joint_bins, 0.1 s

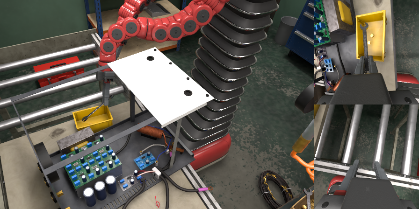R joints -9 -4 25 30 37 -25 27, 491 -173 121, 43 5 -90, 11 -99 0, 40. L joints -28 11 6 16 -14 -30 18, 635 114 131, 26 34 -90, 0 -93 -36, 9. Torso joints 878. Camera 856 863 916, -37 -59 -72, -87 48 6

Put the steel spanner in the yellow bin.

128 128 128 128 128 128 128 127 128 130 128 123 127 133 131 0 128
